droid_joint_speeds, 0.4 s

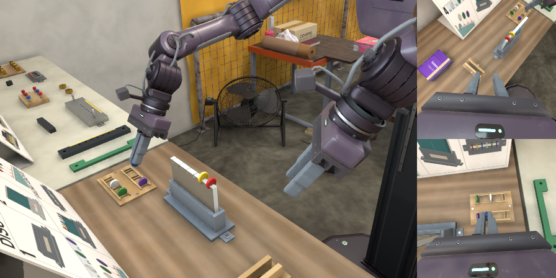R joints 40 41 -40 74 -50 -36 -105, 663 -289 931, 53 6 -85, 11 -99 0, 4. L joints 70 53 -72 107 -62 -12 -92, 546 123 1059, 36 -39 -84, -74 -68 0, 30. Torso joints 837. Base. Camera 870 437 1402, -43 -75 -51, -84 53 -7

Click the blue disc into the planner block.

[0.11, -0.15, 0.08, 0.50, -0.60, -0.43, 0.69, 1.00, 0.00, 0.00, 0.00, 0.00, 0.00, 0.00, 0.00, 0.73, 0.000, 0.000, 0.000, 0.000]
